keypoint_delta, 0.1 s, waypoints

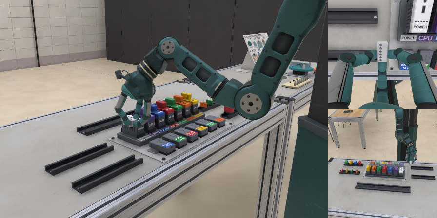R -86 330 884, -17 97 14, 93 11 35, 13, tips 0 -18 150, 15 8 150, -9 5 149. Base. Camera 1245, 1 31 95, 100 -2 0

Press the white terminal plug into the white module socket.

R492489574507500500498499497t500525485i470482476m523486481 B500500500
